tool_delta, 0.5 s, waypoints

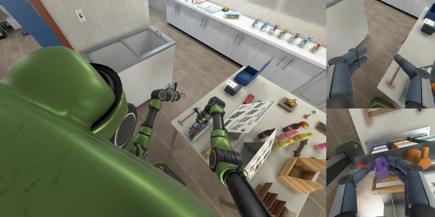R 261 833 356, 0 100 0, 85 0 53, 24, tips 0 -21 144, 12 20 146, -12 20 146. L 101 702 558, 26 64 72, 94 0 -34, 61, tips 0 39 145, 12 -38 147, -12 -38 146. Base. Camera 1008, 0 86 51, 100 0 0

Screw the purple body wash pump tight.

R500500493500500500484t500509498i500490497m500491498 L500500500500500500501t500500500i500500500m500500500 B500500500
